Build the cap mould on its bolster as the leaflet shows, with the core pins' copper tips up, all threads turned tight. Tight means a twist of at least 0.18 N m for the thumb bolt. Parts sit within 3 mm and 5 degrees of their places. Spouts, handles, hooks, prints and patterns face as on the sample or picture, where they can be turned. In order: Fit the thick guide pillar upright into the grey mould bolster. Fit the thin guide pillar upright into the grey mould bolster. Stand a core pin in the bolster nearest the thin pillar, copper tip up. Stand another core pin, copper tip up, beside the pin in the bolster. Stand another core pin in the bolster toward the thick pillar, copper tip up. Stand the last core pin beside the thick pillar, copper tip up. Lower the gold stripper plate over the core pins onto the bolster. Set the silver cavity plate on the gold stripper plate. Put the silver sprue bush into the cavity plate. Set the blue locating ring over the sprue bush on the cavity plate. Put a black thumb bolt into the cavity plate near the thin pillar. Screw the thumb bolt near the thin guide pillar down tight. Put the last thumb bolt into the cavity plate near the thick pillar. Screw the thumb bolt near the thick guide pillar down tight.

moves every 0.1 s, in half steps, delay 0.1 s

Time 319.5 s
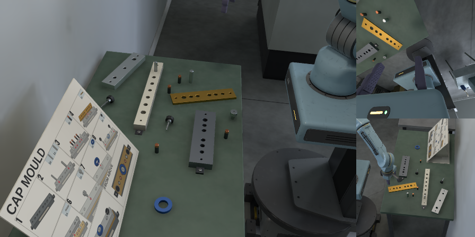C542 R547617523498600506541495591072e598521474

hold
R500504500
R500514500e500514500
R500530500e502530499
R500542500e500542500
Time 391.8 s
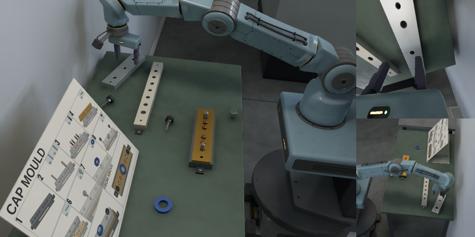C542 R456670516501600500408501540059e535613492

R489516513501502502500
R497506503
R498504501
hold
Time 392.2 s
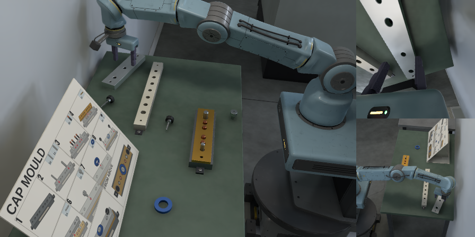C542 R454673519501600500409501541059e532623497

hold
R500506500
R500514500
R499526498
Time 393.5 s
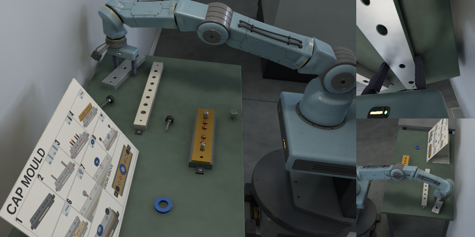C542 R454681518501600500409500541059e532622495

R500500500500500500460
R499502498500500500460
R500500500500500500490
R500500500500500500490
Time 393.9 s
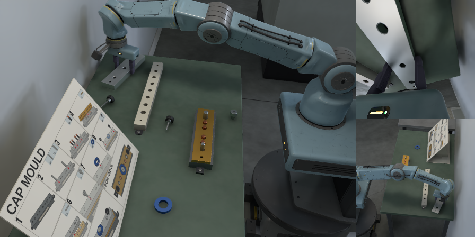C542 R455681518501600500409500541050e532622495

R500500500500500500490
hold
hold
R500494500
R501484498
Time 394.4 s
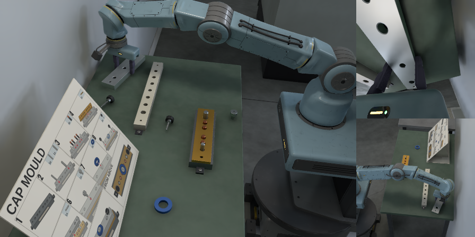C542 R455681518501600500409500541050e532622495

R511466487500498500500
R522450474
R538442455498496501500
R551448443499494498500
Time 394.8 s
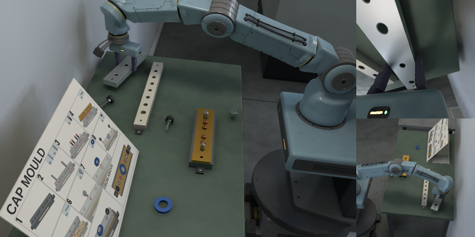C542 R457675514500600501408500540050e534614491

R562452428499492498500
R565464425499492498500
R567468423499492498500
R569470422499492498500
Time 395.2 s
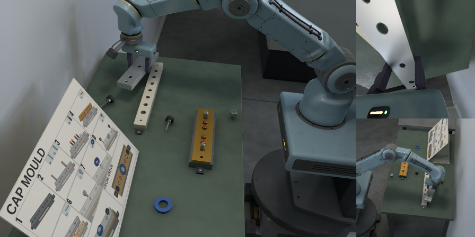C542 R471667499499600501406499535050e544593479

R569474422499492498500
R568476420499492498500
R568478420499492498500
R568478420499492498500
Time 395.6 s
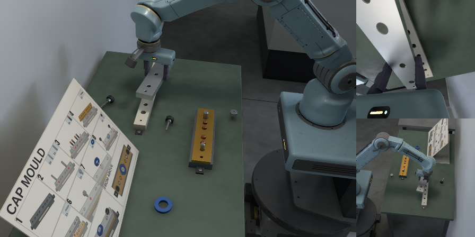C542 R485663482499600501404499529050e557579468

R569482422499492498500
R570484420499492498500
R570486420499492498500
R568488420499492498500
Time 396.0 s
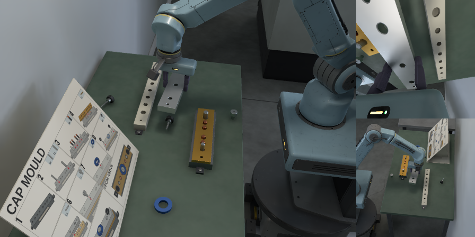C542 R500660465499600501403499523050e570569460

R569492422499492498500
R570494420498492499500
R567498423499492498500
R565504425499492496500
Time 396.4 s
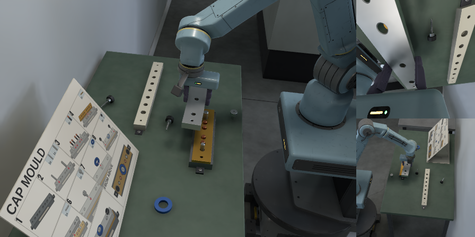C542 R515660447499600500401499517050e582563455

R556510436499494496500
R543516452499496498500
R527516468
R514510484499498498500
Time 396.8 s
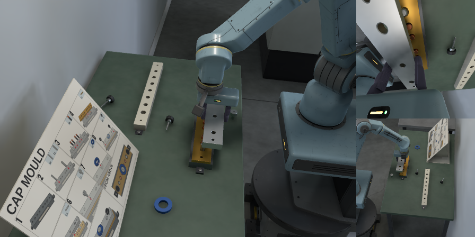C542 R526664434500600500401500513050e588562450

R505502497
R502498499
hold
hold
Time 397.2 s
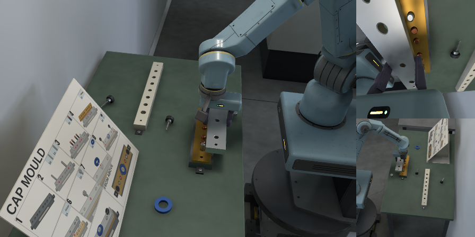C542 R526665433500600500401500512050e588562449

R494494502499500498500
R488494501
R478496504499500496500
R470498504
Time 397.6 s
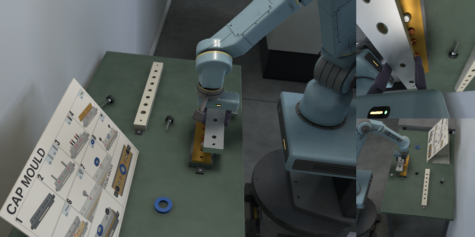C542 R525665433500600500401500512050e587563449

R470500504
R480502501
R488506501
R496508501499500498500
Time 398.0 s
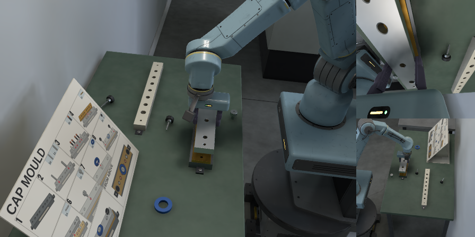C542 R519666434501600500401501512050e583565448

R500514500
R502518499
R500518500
R500516500
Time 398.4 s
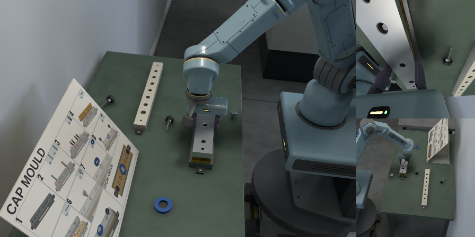C542 R519671434501600500401501512050e580567447

R502510499
R502504499
hold
hold
R500504500500500500510
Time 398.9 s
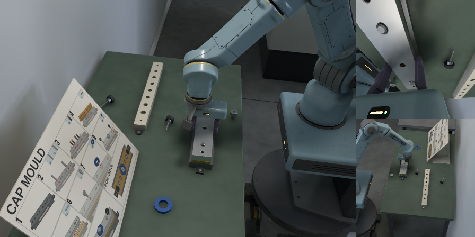C542 R519673434501600500401501512050e579568446

R500504500500500500509
hold
hold
R500498500
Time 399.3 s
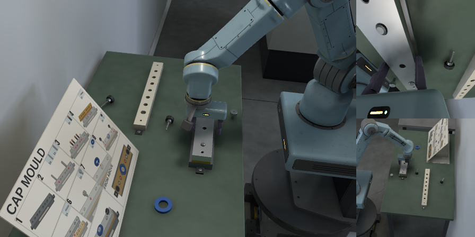C542 R519674434501600500401501512059e579569446

R498494501
R499484502
R502472506
R512464515500502500500
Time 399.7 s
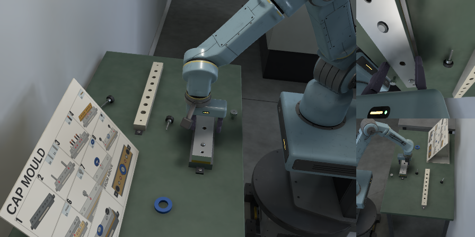C542 R519671434501600500401501512059e579568446

R530464529500504500500
R551472545500506500472
R565484558500508500500
R571496566500508500500
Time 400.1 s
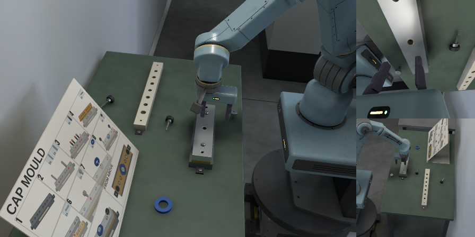C542 R527665442501600500401501516052e587562452

R573502568501508502500
R568508561502508501500
R554514548502508499500
R538518536
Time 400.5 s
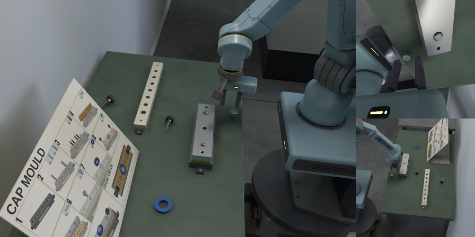C542 R542666455500600500402500522031e597555461

R522514521500502500500
R511508510500502500500
hold
hold
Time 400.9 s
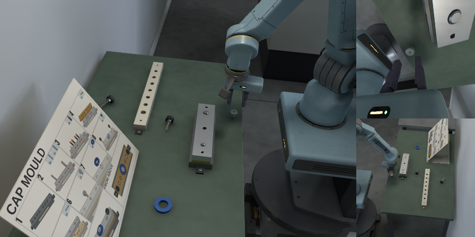C542 R546668459500600500403500524031e598554463

hold
R500508500
R499516498
R498526499
R498532501
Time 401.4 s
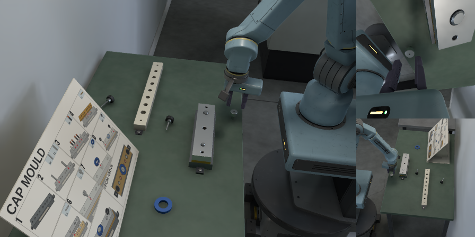C542 R546671459500600500403500524031e597555462

R500532500
R503524497
R504514499
R502508499
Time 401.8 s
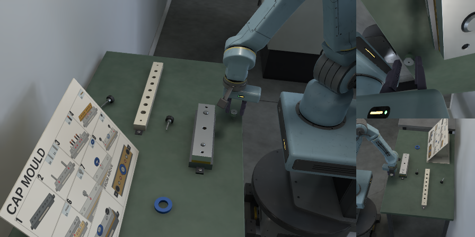C542 R546677459500600500403500524031e592557460

hold
hold
R502498499500500500469
hold
